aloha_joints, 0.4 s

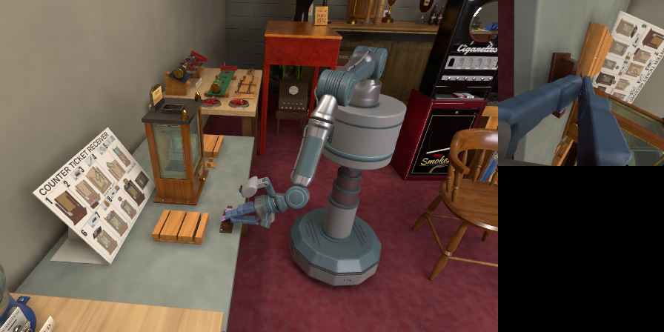R joints -54 86 65 78 -55 58, 627 479 50, 90 -12 -41, 41 -5 91, 1. Torso joints 243. Base. Camera 618 1280 743, -6 -85 -52, -100 6 2
[-0.941, 1.494, 1.126, 1.360, -0.962, 1.005, 0.01, 0.243, 0.000, 0.000, 0.000]

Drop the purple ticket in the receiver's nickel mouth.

[-0.892, 1.286, 1.383, 1.230, -0.828, 1.121, 0.00, 0.243, 0.000, 0.000, 0.000]
